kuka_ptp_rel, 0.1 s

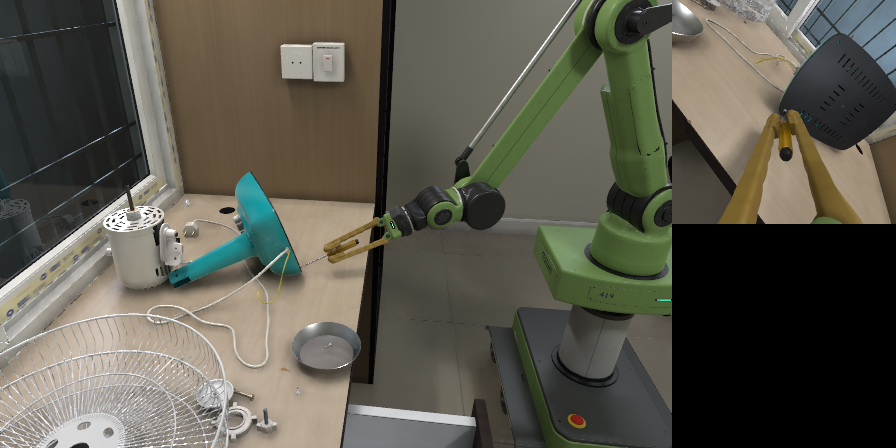R joints 68 28 146 -7 21 135, 341 -775 54, 30 -88 -36, -47 -47 75, 10. Torso joints 14. Camera 1252 -644 606, -88 -12 -46, -13 99 0

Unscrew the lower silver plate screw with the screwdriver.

PTP_REL {A1 0.15, A2 -0.01, A3 0.03, A4 0.46, A5 -0.12, A6 9.50}
GRIP(0.0)
